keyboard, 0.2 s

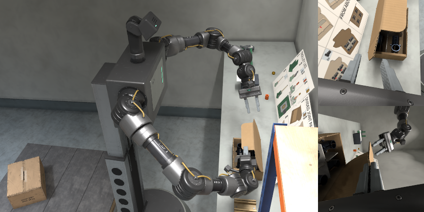R 325 1205 1167, 17 0 99, -19 -98 3, 2. L 414 1183 1430, 12 73 -68, -94 31 17, 40. Base. Camera 1394, -5 62 79, 100 7 0

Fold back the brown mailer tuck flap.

R> a1 z38
